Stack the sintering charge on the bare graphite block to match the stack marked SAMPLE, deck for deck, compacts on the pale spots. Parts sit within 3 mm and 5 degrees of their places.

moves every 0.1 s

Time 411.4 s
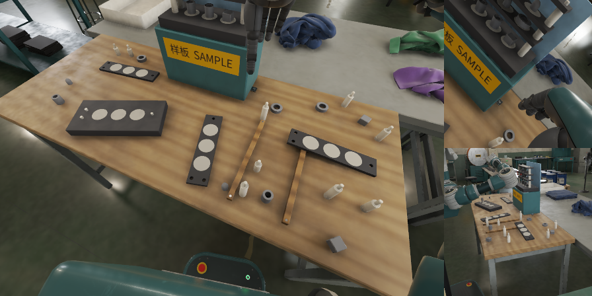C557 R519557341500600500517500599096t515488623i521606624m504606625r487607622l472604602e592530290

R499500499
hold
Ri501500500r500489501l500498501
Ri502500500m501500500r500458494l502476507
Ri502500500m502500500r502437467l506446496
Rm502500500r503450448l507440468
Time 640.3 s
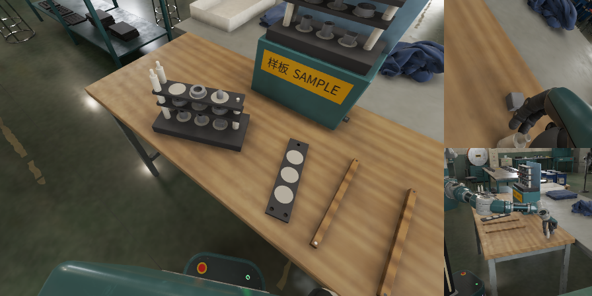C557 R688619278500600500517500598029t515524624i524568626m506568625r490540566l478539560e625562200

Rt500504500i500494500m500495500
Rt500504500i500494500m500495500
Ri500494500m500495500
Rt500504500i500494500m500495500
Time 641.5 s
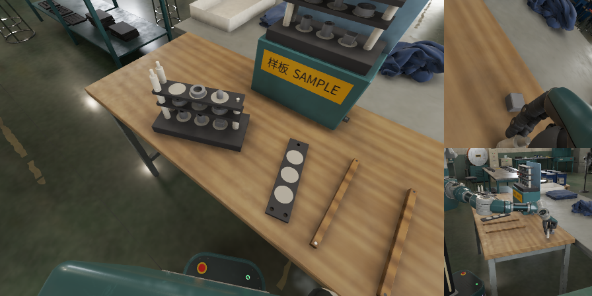C557 R688618278500600500517500598013t515531624i523557626m507560626r490540563l479539556e624561200

R488476503r500500497e498505495
R474471509r500500497l500500498e496505489
R461472514500499499500r500500497l500500498
R452477517499497500500t501511497m499494497l500500498
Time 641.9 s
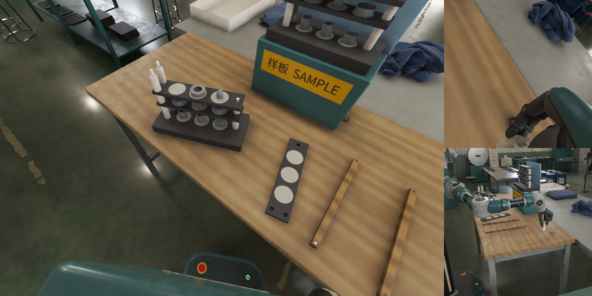C557 R679608282501600500517500599013t515531624i523556626m507560626r490540559l479539554e623563195

R449482519500496500500t501513497i499494498r500501498l500501498
R448485520500496500500t502514496i499493498m499493497
R448487520500495500500r500501499l500501499e499502498
R447488520500495501500r500501499l500501499
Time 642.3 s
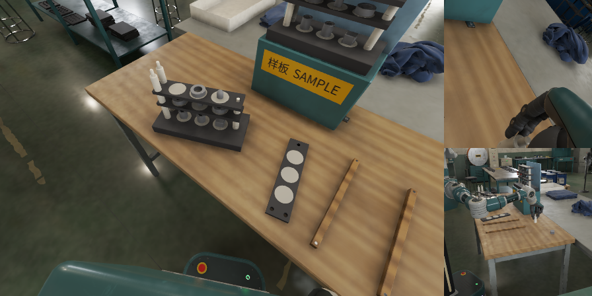C557 R655601291501600500510500600012t515532624i524556626m506560625r490541557l479541551e622563191

R447488520500495501500t501513496
R447488520500495500500
R448488520500495500500r499501499l500501500
R447489519500495500500
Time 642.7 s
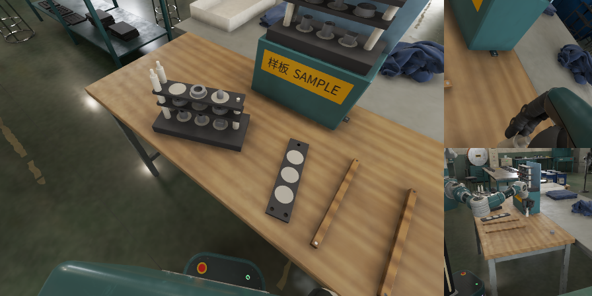C557 R636597298501600500504500600011t515532624i524556626m506560625r490542557l478541551e623562194

R447489520500495500500e506498516
R447489520500495500500t500508498i499496498m500495498r500501499e507498519
R448488520500495501500t500510497i499495497m500494497e507496523
R448488520501494501500t500508498i499496498m500495498
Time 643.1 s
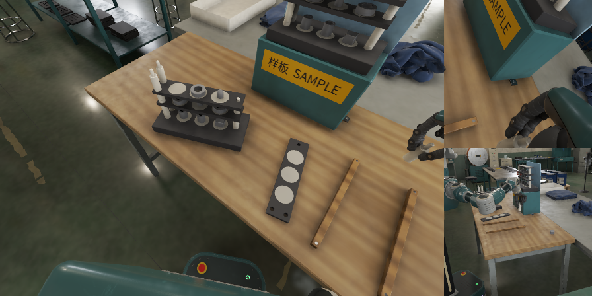C557 R614592306501600500496500600012t515531624i524556625m506560625r490543556l478542551e625560202

R447489520501494500500
R447489519500495500500
R447488519500495500500
R448488520500495500500
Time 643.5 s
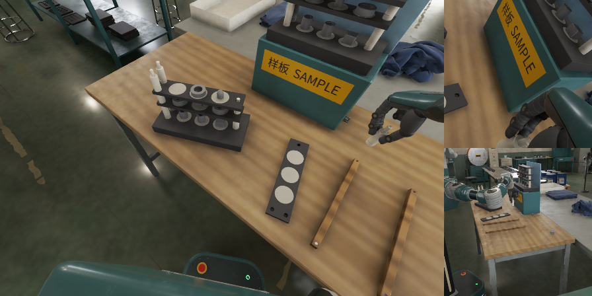C557 R590588316501600500487500599012t515531624i524556625m506560625r490543556l478542551e628556216

R448489520500495500500
R448489520501495500500
R447489519501495500500e494484548
R447489519500495500500e492483548
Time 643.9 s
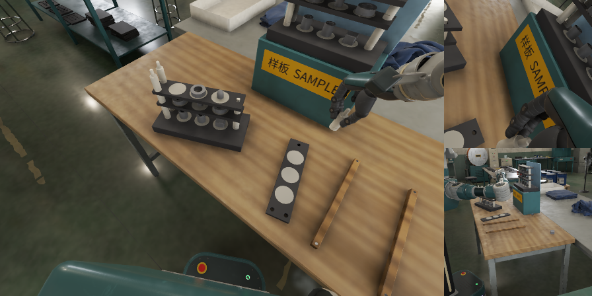C557 R568583324501600500480500598012t515531624i524556625m506560625r490543556l478542551e628550236

R448488520500495500500e488482549
R448488520501495500500e484482548
R447488520501495500500
R447489520500495500500
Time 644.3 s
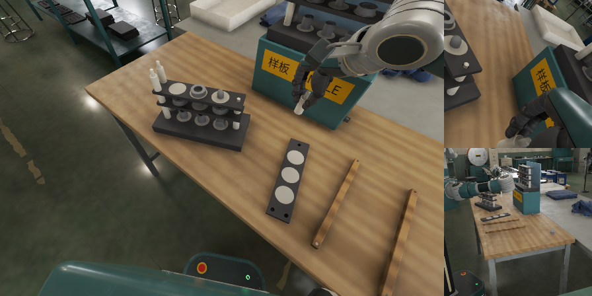C557 R549579331501600500474500597012t515531624i524556625m506560625r490543556l478542551e621542257

R447490520500495501500
R447490520501496501500
R448492519501497500500e467487541
R449494518501497500500e464487538
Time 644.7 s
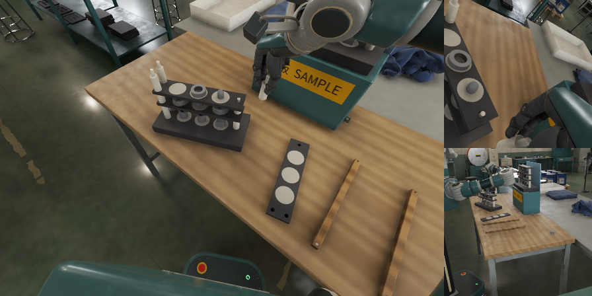C557 R524575340500600500467500595012t515531624i524556625m506560625r490543556l478542551e608536276

R457499516e469492530
R469505511t500510497m500494497
R482506506t500511497i499495499
R492503502
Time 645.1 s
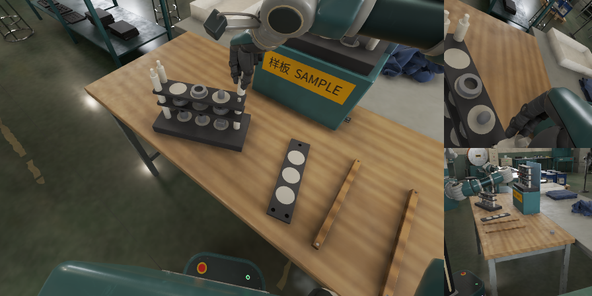C557 R513577345500600500466500594012t515531624i524556625m506560625r490543556l478542551e599534286

hold
hold
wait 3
R499500498
hold
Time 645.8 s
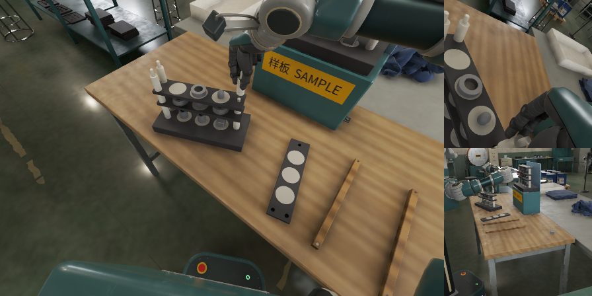C557 R513577345500600500466500594012t515531624i524556626m506560625r490543556l478542551e598534286

R500500499
hold
hold
R497506500499500500500
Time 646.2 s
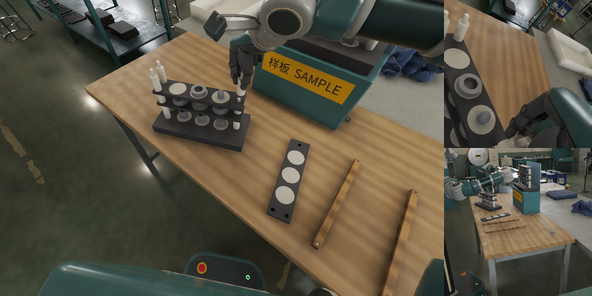C557 R513577345500600500466500594012t515531624i524556626m506560625r490543556l478542551e598534286

R496512501498500500500
R497514501
R498511500
R499509499
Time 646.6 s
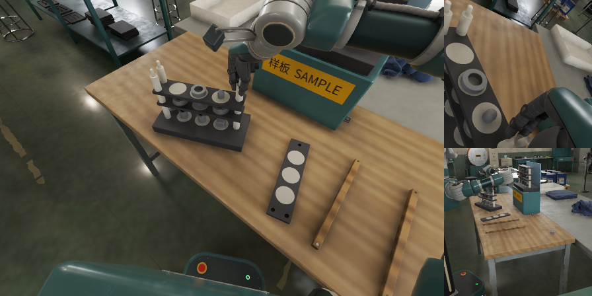C557 R513582345500600498466501594012t515531624i524556626m506560625r490543556l478542551e598537287

R499507499
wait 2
Rt502513496i498494497m500493497
R499502499
Rt501510497i499496498m500494498
R499502499t500503499i500498500m500498499
R499503499t500499500i500500501m500501500
